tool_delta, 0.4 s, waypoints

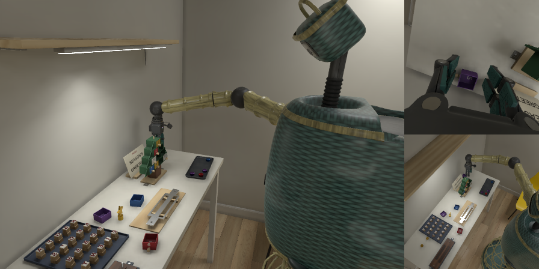R -243 628 1503, 0 100 -1, -14 -1 -99, 60. Base. Camera 722, 1 34 94, 100 -3 0

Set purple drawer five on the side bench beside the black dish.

R458500514501499500500 B500500500
